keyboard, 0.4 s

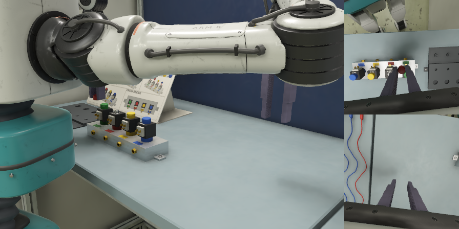R 228 203 697, 0 100 0, -70 0 72, 36. L -214 214 933, -1 100 0, -76 -1 64, 23. Base. Camera 339, 0 28 96, 100 -1 0

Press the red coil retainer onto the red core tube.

L> d49 f12 s9 e5 x23
